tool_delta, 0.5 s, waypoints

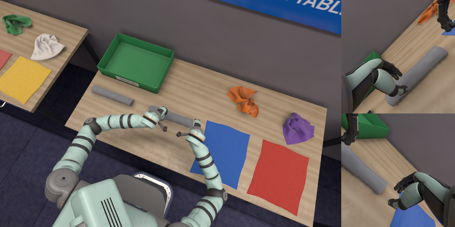R 127 1019 285, -6 100 3, 38 0 92, 26, tips 13 20 105, 17 58 106, 4 59 105. L -40 1019 353, 6 100 -2, -38 1 -92, 26, tips 12 -20 105, 18 -59 105, 4 -59 106. Base. Camera 1122, 0 94 34, 100 0 0

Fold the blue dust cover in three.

R499500500500500500499t500500500i500501500m500500500 L500499499500499500499t500500500i500500501m500500500 B520362499
